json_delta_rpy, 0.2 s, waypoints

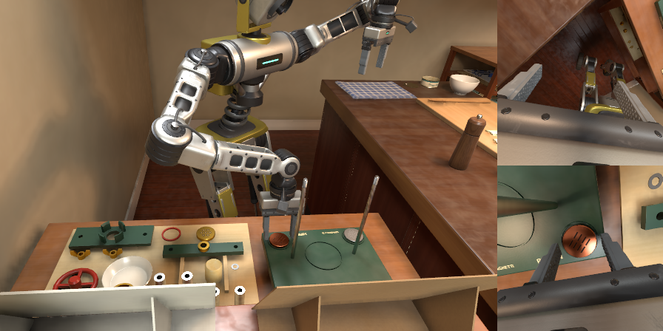R 388 -234 58, 12 -9 -99, -62 -78 0, 62. L 318 256 410, 0 0 -100, 0 -100 0, 110. Base. Camera 775 -802 703, -57 63 -54, 72 69 5

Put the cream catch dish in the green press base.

{"right": {"position": {"x": -44.5, "y": -52.5, "z": 29.2}, "rotation": {"roll": 4.6, "pitch": -1.9, "yaw": -8.0}}, "left": {"position": {"x": -0.1, "y": 0.1, "z": 0.2}}, "base": {"forward": 0.0, "left": -0.1, "turn_left": 0.0}}
